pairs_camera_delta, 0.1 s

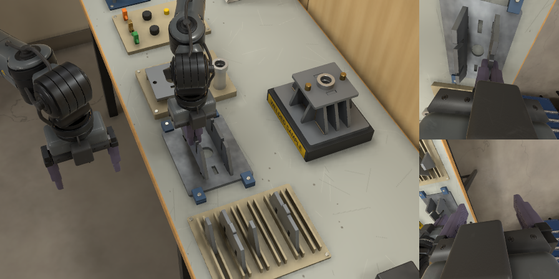R -220 57 1015, 1 63 78, -93 29 -23, 94. L -37 -7 1281, 1 63 78, -93 29 -23, 8. Base. Camera 1070, -1 -63 -78

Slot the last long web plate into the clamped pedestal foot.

R: position x=+0 y=+0 z=+0 | L: position x=+1 y=+1 z=+1 rotation rx=-0.1 ry=+0.1 rz=+0.0 grip=-8 | base forward=+0 left=+0 turn_left=+0.0
